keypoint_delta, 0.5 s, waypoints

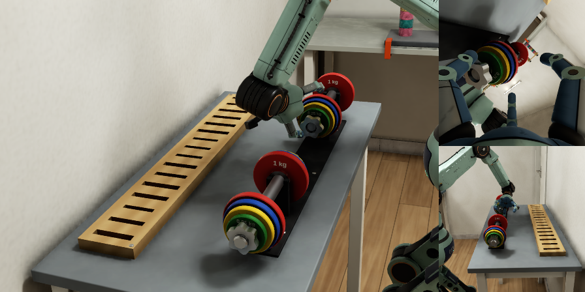R 157 512 1314, 41 40 82, 0 -90 43, 112, tips 0 -70 145, 53 30 146, -53 31 146. Base. Camera 635, -3 42 91, 100 6 0

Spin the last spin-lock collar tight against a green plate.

R537462488500492505499509497t500514502i500500500m500500500 B500500500
